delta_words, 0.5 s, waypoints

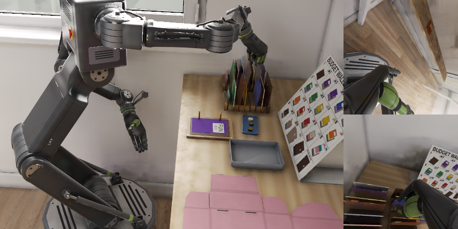R 356 673 1571, -2 96 28, 92 13 -37, 0, tips 15 36 125, 16 58 126, 6 43 75, -10 41 66, -22 39 59. L -112 1008 1491, 2 8 -100, -54 -84 -7, 96, tips 15 12 123, 21 -106 124, 4 -106 125, -13 -107 122, -28 -104 102. Base. Camera 1616, 2 51 86, 100 -3 0

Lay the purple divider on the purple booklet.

R right 41 down 22 away 66 tipnear 6 ccw 14 tipright 6t500500500m500500500r500500499l501500500 L right 0 B500500500
